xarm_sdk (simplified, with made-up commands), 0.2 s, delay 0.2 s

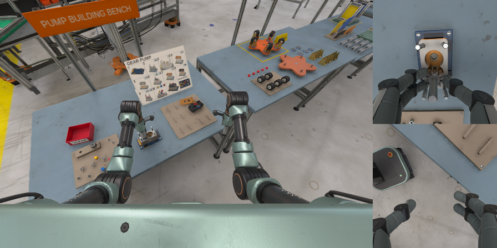R 525 -208 122, 0 0 -100, 95 -31 0, 63, tips 0 -41 145, 12 39 147, -12 39 147. L 523 244 75, 2 2 -100, -91 -41 -2, 22, tips 0 20 145, 12 -19 147, -12 -19 147. Base. Head 0 56. Camera 125 1 777, 55 0 -83, 0 -100 0
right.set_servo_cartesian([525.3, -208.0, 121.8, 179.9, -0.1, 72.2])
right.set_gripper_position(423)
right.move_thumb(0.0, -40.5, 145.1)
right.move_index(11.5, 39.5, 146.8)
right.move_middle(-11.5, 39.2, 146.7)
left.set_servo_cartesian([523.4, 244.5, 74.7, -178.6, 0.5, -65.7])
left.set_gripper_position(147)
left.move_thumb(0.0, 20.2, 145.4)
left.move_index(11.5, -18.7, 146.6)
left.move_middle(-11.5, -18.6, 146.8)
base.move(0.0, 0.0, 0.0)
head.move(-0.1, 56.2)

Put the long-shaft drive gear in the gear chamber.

right.set_servo_cartesian([525.3, -208.5, 121.7, 179.9, -0.1, 72.2])
right.set_gripper_position(425)
right.move_thumb(0.0, -40.5, 145.2)
right.move_index(11.5, 40.0, 146.8)
right.move_middle(-11.5, 39.1, 146.7)
left.set_servo_cartesian([523.2, 244.1, 71.6, -178.5, 0.3, -65.8])
left.set_gripper_position(48)
left.move_thumb(0.0, 5.5, 139.8)
left.move_index(11.5, -7.8, 142.6)
left.move_middle(-11.5, -6.7, 142.9)
head.move(0.1, 56.2)
